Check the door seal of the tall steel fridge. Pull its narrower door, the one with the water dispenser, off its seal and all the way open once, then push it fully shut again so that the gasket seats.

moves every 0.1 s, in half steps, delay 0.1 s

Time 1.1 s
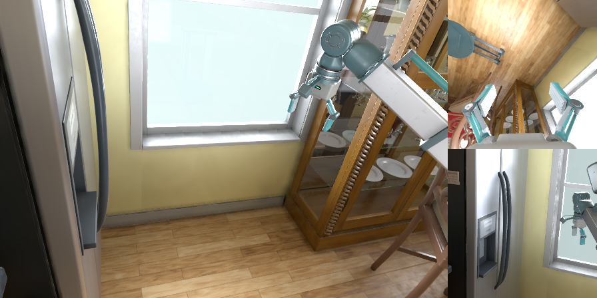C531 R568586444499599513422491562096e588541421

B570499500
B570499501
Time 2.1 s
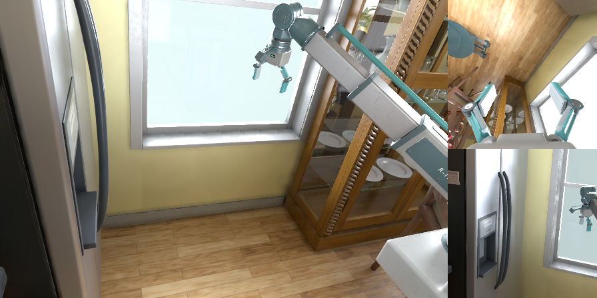C531 R549586501499599512422491562096e568541480

hold
hold
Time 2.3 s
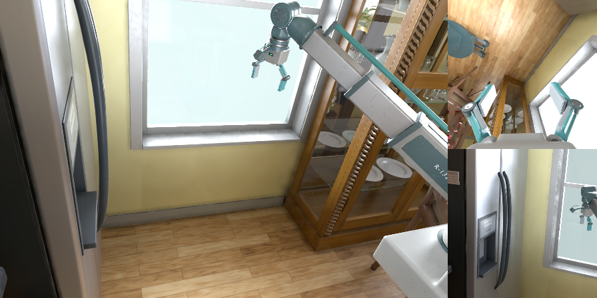C531 R548587503499599512422491562096e567541483

hold
hold
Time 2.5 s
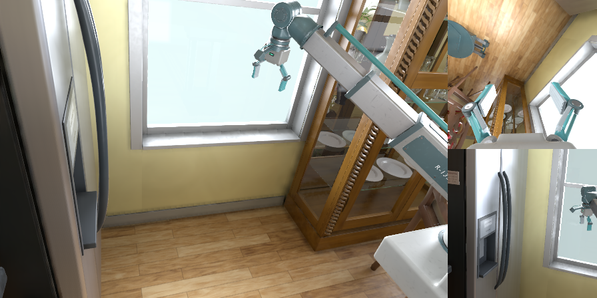C531 R548586503499599513422491562096e567541483

hold
hold
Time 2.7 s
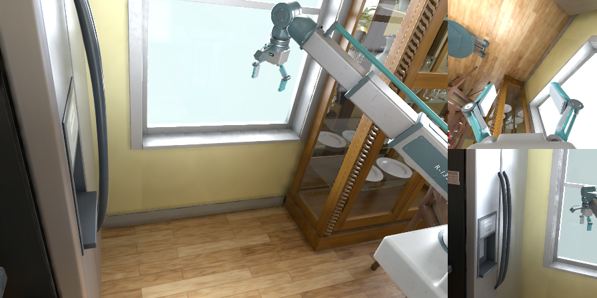C531 R548586503499599513422491562096e567541483

R485504494496500502500
R466508489492500507500
R442512482486500512500
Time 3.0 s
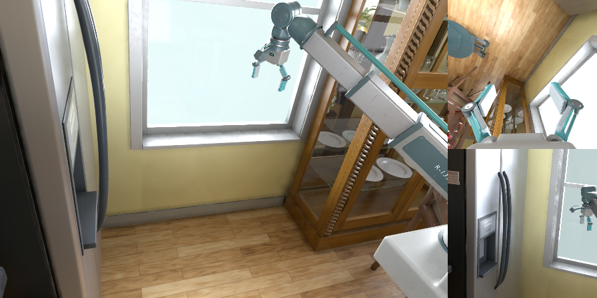C531 R548586503499599512422491562096e567541483

R421516477481502515500
R400520471474502519500
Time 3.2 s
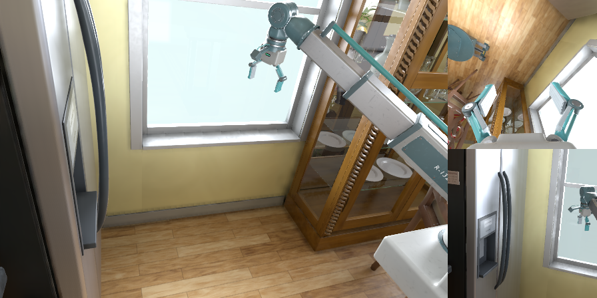C531 R544587501496600509423491563096e565541484

R379524466470502524500
R363526463466502525500
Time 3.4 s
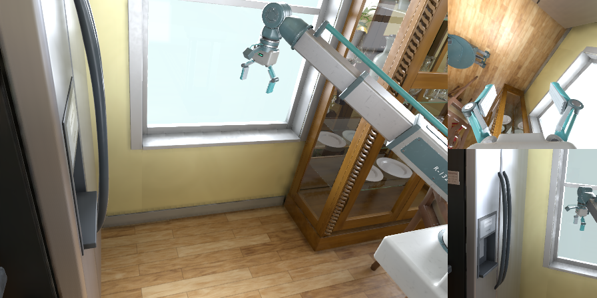C531 R536589499491600502424491564096e560543485

R354526462464502529500
R348528460462502530500
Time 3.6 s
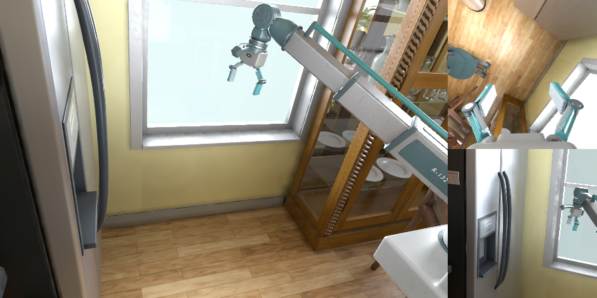C531 R524591496483598493424492565096e553545487

R345528459460502531460
R344528458460502531460
